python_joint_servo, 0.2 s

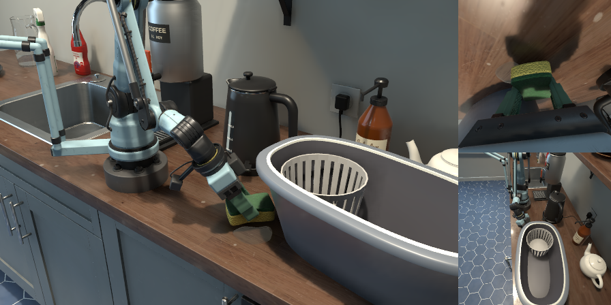R joints -30 16 156 31 77 -70, 220 249 42, -6 54 -84, -99 -10 0, 54. Camera 1012 140 572, -89 8 -45, 10 100 -1
arm.servo_j([-0.521, 0.273, 2.727, 0.537, 1.350, -1.213])
arm.gripper.move(0.054)

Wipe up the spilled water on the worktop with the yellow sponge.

arm.servo_j([-0.534, 0.267, 2.741, 0.494, 1.262, -1.052])
arm.gripper.move(0.053)
